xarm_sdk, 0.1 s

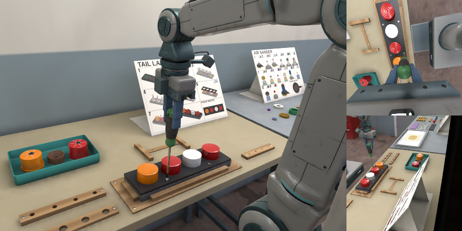R 368 32 1079, 1 -1 -100, -100 8 -1, 31. Base. Camera -117 388 1351, 74 -55 -40, -57 -82 6
arm.set_servo_cartesian([367.8, 31.9, 1078.6, -179.4, -0.5, -94.5])
arm.set_gripper_position(240)
base.move(0.0, 0.0, 0.0)

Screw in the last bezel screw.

arm.set_servo_cartesian([369.3, 31.2, 1078.7, -179.9, -0.6, -65.0])
arm.set_gripper_position(165)
